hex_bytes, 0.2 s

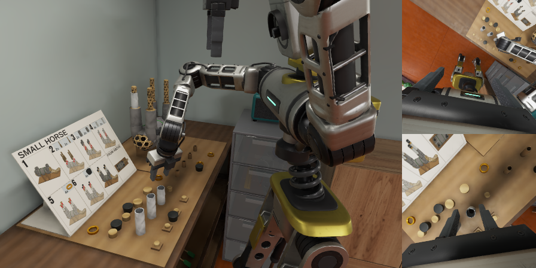R -130 531 849, -24 93 29, 76 0 65, 45. L 29 66 620, 0 100 0, -5 0 100, 110. Base. Camera 648, 1 40 92, 100 -3 0

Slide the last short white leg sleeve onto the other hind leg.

77E7E6845800800800973800800800800800800000800800800
